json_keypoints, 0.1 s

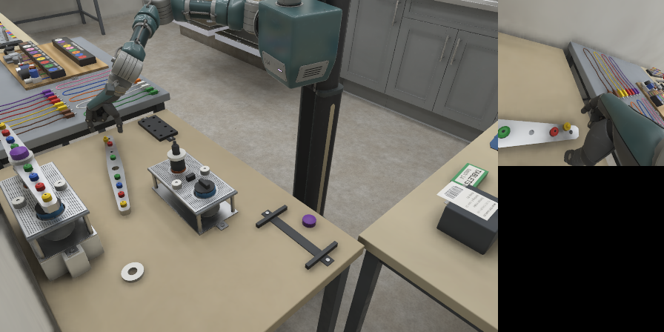R 613 -161 853, 2 5 -100, 85 -52 -1, 51, tips 15 2 124, 15 91 126, 6 44 74, -9 40 66, -21 39 59. Base. Camera 666 937 1458, -36 -71 -60, -89 46 -1
{"arm": {"points": [610.9, -166.2, 973.2, 582.7, -142.3, 853.7, 643.0, -179.2, 853.0], "thumb": [15.4, 1.9, 124.2], "index": [15.2, 91.4, 125.9], "middle": [6.1, 43.6, 74.4], "ring": [-9.5, 39.7, 65.8], "little": [-21.0, 39.3, 59.4]}, "base": [0.0, 0.0, 0.000]}

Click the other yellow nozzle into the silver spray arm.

{"arm": {"points": [602.9, -183.6, 975.1, 588.5, -147.8, 858.1, 637.9, -174.5, 857.3], "thumb": [15.4, 15.3, 124.2], "index": [15.2, 82.3, 125.4], "middle": [5.8, 43.8, 73.9], "ring": [-9.5, 39.6, 65.2], "little": [-20.8, 39.2, 59.4]}}
